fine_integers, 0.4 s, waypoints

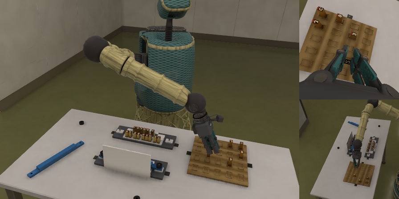R 736 143 965, 14 41 -90, 95 -31 1, 18. Base. Camera 1622 -180 1703, -87 4 -49, 3 100 2
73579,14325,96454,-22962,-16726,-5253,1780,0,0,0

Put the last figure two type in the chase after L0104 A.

72109,12463,99211,-22966,-16737,-5230,0,5,3,-1
